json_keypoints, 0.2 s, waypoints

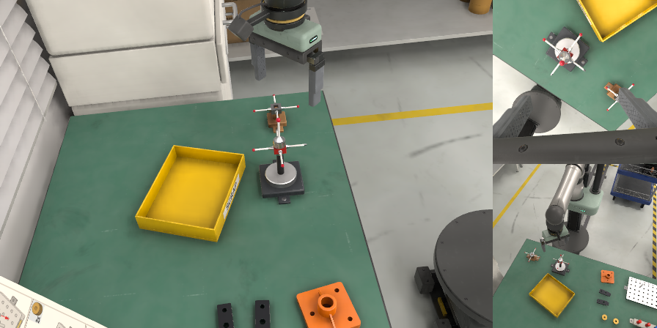R 647 82 200, 0 0 -100, 68 -73 0, 110. Camera 715 765 696, 2 -71 -70, -99 6 -8
{"arm": {"points": [647.4, 82.5, 319.7, 603.2, 130.2, 199.8, 691.5, 34.8, 199.7]}}

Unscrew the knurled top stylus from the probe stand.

{"arm": {"points": [686.0, 124.2, 301.2, 662.0, 184.6, 181.1, 710.9, 64.1, 181.2]}}
